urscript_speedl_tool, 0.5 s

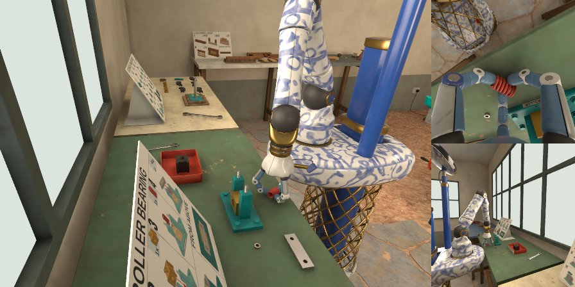R 188 502 637, 1 100 -1, -71 0 -71, 24, tips 0 -22 132, 16 8 131, -18 9 131. Base. Camera 508, 1 46 89, 100 -2 0

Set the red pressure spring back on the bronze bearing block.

speedl(in_tool([0.008, 0.006, -0.033, 0.23, -0.42, -0.51]), a=5)
rq_move(238)
set_thumb([0.000, 0.000, 0.000])
set_index([0.000, 0.000, 0.000])
set_middle([0.000, 0.000, 0.000])
set_base([0.000, 0.000, 0.000])
